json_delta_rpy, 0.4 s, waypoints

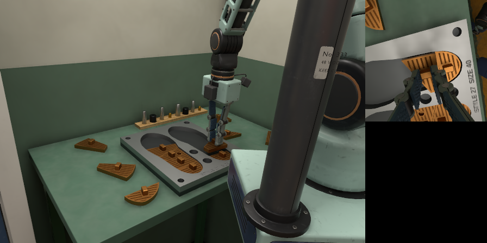R 367 152 922, 0 0 -100, -79 -61 0, 19. Base. Camera -376 280 1284, 92 -3 -39, -1 -100 5

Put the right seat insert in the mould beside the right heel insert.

{"arm": {"position": {"x": -0.9, "y": 0.2, "z": -8.4}, "grip": 0.06}}
